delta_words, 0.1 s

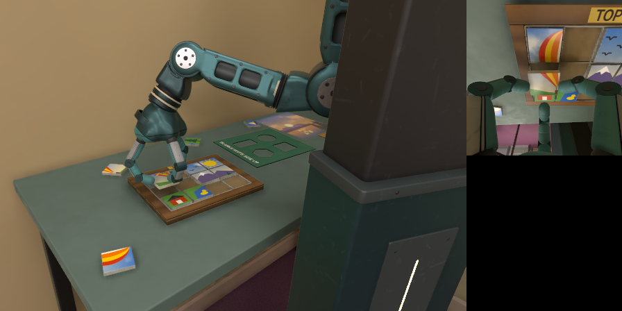R -118 333 588, 12 98 -16, 99 -9 14, 41, tips 0 -34 139, 29 17 138, -17 10 132. Base. Camera 376, 2 42 91, 100 -4 0

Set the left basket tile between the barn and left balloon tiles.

R down 7 tipaway 0 close 15t500511495i488491493m501500499 B500500500
